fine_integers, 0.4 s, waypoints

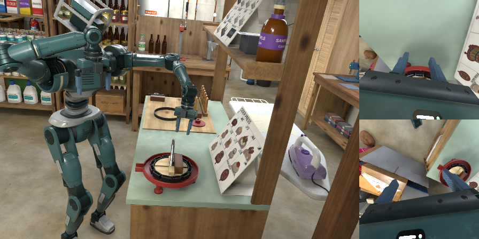R 372 -239 409, 0 0 -100, 26 97 0, 110. L 557 174 136, 6 -24 -97, 99 17 1, 50. Base. Camera 1225 -990 798, -47 78 -41, 83 54 9
37243,-23873,40856,-4088,-31126,37,11000,55717,17400,13557,18890,22417,-2247,5036,0,0,0

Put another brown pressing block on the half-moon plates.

37228,-23880,40859,-4089,-31130,48,11000,48713,31419,13402,23450,19678,-1215,5259,8,-19,0
